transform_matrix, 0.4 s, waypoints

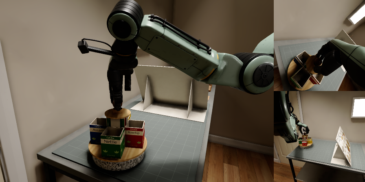R 555 487 201, 0 0 -100, 85 -53 0, 39, tips 19 27 149, 31 85 150, 8 85 150, -14 50 75. Base. Camera 123 780 375, 73 -64 -26, -66 -75 0
matrix: 0.530 0.848 0.001 0.555 0.848 -0.530 -0.001 0.487 0.000 0.001 -1.000 0.201; gripper: 0.039; thumb: 0.019 0.027 0.149; index: 0.031 0.085 0.150; middle: 0.008 0.085 0.150; ring: -0.014 0.050 0.075
base: 0.000 0.000 0.000

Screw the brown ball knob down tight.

matrix: 0.146 0.989 0.001 0.555 0.989 -0.146 -0.002 0.486 -0.002 0.002 -1.000 0.201; gripper: 0.038; thumb: 0.019 0.028 0.149; ring: -0.014 0.049 0.079
